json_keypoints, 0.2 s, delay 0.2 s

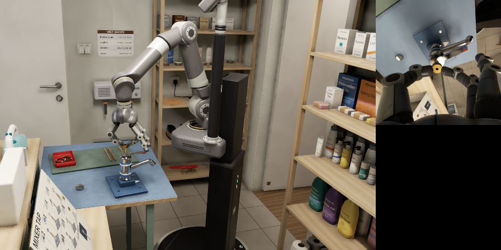R 263 399 209, -4 -1 -100, -94 -34 4, 16, tips 0 -24 159, 30 95 176, 0 16 161, -30 95 176. Base. Camera -563 1661 834, 37 -87 -33, -91 -40 5
{"arm": {"points": [267.0, 399.8, 328.9, 279.7, 404.8, 208.3, 245.6, 392.5, 209.6], "thumb": [0.0, -23.6, 158.6], "index": [30.3, 94.8, 176.5], "middle": [0.0, 16.1, 160.7], "ring": [-30.3, 95.4, 176.3]}, "base": [0.0, 0.0, 0.000]}

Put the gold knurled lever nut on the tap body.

{"arm": {"points": [266.9, 399.7, 307.4, 272.0, 402.0, 187.1, 253.0, 395.2, 187.9], "thumb": [0.0, -18.7, 155.7], "index": [30.3, 95.0, 176.5], "middle": [0.0, 8.2, 156.6], "ring": [-30.3, 95.3, 176.4]}, "base": [-0.1, 0.1, 0.000]}
